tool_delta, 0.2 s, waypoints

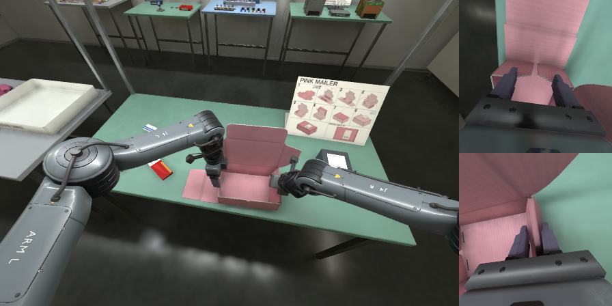R 200 664 360, -4 87 50, 99 12 -12, 27. L -45 627 365, 9 100 -3, 15 2 99, 69. Base. Head 8 52. Camera 714, 0 79 62, 100 0 0

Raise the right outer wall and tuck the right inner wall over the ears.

R496504504496500498490 L502498510502501500501 B500500500
